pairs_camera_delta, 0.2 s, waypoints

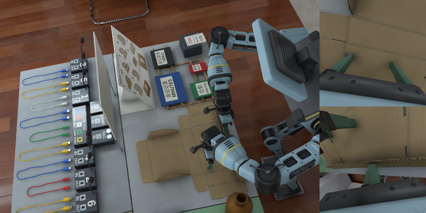R 329 122 1777, 16 81 57, -10 -56 82, 0. L 229 246 1749, 0 56 83, -17 -81 56, 104. Base. Camera 2407, -10 -55 -83

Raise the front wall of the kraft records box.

R: position x=+5 y=-29 z=-9 rotation rx=+0.2 ry=-0.5 rz=+0.4 | L: position x=+4 y=+7 z=+9 rotation rx=-0.1 ry=+1.1 rz=+0.4 grip=+1 | base forward=+0 left=+0 turn_left=+0.0
